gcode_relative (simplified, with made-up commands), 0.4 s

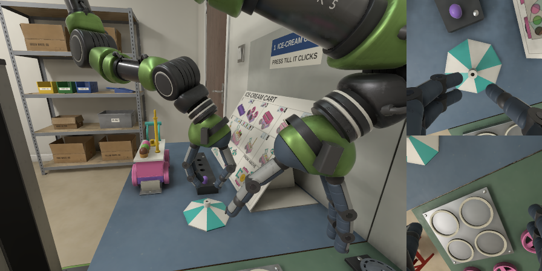R 553 -342 119, -17 5 -98, 93 -33 -18, 126, tips 0 -75 146, 12 74 147, -12 74 147. L 478 -166 90, 0 0 -100, 90 -44 0, 28, tips 0 23 145, 12 -22 147, -12 -22 147. Base. Camera 399 -541 313, 17 94 -29, 99 -17 1

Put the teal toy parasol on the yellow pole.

T2 G91 G1 X-0.1 Y0.6 Z-36.8 A0.0 B0.0 C0.0 S28.2
